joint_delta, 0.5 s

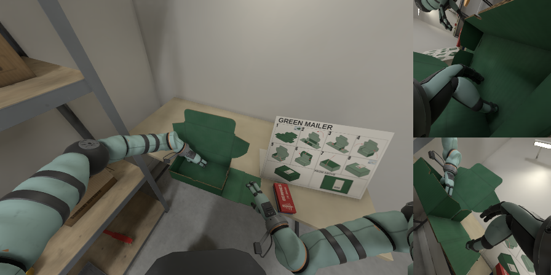R joints 40 66 -101 137 -26 -100 140, 340 -188 84, 65 10 -75, 73 16 66, 60, tips 13 3 104, 18 76 105, 3 75 106. L joints 80 28 -100 57 -45 47 56, 539 20 15, 27 -15 -95, 43 90 -2, 60, tips 13 -3 104, 17 -75 106, 3 -76 105. Torso joints 263. Base. Head -3 39. Camera 129 -4 613, 71 -4 -71, -5 -100 1

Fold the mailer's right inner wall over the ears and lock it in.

R473497504490476488531501t500500500i500499500m500500500 L497489492488495494503498t503497500i506498500m499500500 B500500500
